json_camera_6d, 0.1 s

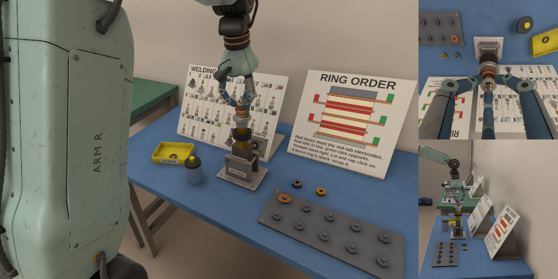R 89 -105 638, 16 75 65, -45 -53 72, 26, tips 0 -20 146, 18 11 147, -18 11 146. Base. Camera 559, -8 -82 -57
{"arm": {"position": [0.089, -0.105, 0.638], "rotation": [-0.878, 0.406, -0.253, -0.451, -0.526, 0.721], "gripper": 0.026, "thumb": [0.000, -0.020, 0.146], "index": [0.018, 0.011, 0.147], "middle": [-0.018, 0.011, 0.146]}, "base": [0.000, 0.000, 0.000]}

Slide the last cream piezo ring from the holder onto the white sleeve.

{"arm": {"position": [0.089, -0.098, 0.642], "rotation": [-0.872, 0.434, -0.228, -0.455, -0.542, 0.707], "gripper": 0.011, "thumb": [0.000, -0.017, 0.145], "index": [0.013, 0.008, 0.144], "middle": [-0.014, 0.009, 0.145]}, "base": [0.000, 0.000, 0.000]}
